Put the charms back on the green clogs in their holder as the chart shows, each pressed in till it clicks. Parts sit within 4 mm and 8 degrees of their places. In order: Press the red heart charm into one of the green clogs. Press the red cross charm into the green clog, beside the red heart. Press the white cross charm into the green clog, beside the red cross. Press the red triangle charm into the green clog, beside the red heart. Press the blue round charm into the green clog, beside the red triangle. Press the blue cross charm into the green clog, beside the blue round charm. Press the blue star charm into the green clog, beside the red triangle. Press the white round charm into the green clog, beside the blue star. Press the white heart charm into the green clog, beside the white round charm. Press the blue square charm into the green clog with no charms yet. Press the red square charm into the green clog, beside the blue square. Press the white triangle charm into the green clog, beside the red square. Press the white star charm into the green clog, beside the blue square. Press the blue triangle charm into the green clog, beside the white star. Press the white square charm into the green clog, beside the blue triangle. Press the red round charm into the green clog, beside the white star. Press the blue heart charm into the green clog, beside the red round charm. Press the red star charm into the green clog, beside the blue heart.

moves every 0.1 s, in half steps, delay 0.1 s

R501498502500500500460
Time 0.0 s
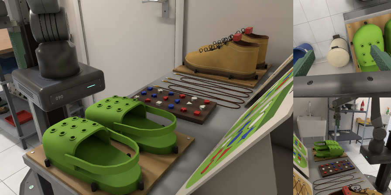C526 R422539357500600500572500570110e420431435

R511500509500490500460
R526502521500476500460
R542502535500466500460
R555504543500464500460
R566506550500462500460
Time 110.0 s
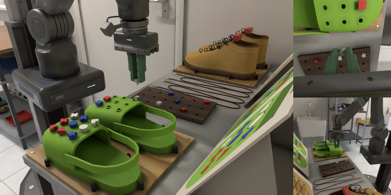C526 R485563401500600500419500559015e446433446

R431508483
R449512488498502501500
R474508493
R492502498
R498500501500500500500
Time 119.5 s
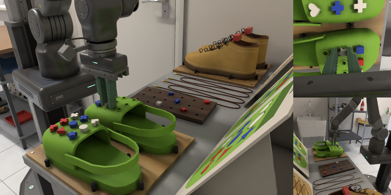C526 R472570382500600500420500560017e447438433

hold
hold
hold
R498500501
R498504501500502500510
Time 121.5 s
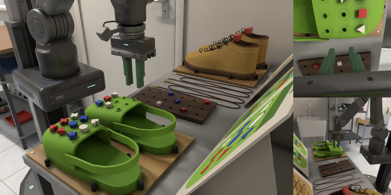C526 R492566405500600499419500558026e451435447

R572518584502498499500
R570524583502498499500
R567532580502496499500
R563540573
R555548565502498499500
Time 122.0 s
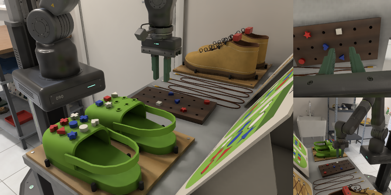C526 R510573426500600500417500556026e464440455

R537550545502498499500
R521546524
R507528510502498499500
R499510503
hold
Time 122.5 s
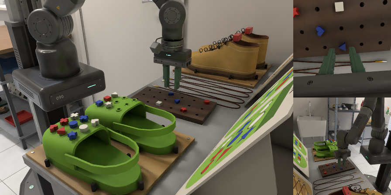C526 R516583433500600500416500555026e474445457

hold
hold
hold
R497498499
R496498498
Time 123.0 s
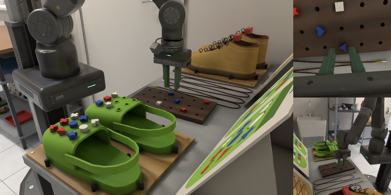C526 R516583433500600501416500555026e474445457

hold
hold
hold
R498514501
R498530501
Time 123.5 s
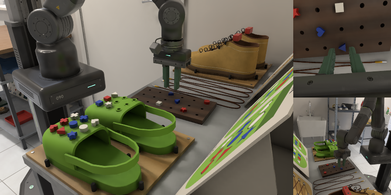C526 R516584432500600500416500555026e475446457

R497530499
R499518498
R497508499
hold
hold
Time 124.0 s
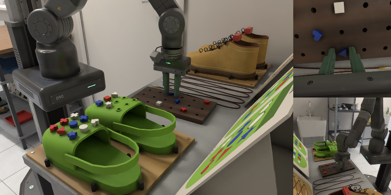C526 R516589432500600501416500555026e478449456

R498498501499500498473
hold
hold
hold
hold
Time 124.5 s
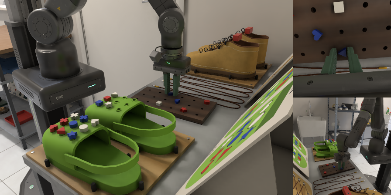C526 R516589432500600500416500555015e478449456

hold
R497496499
R499486498
R497470499
R491450494500502500500
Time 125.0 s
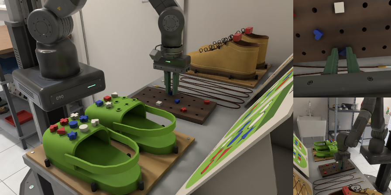C526 R516586432501600500416500555015e476447457

R482434483
R467428464500502500500
R453430447
R440440434501504502500
R434452429
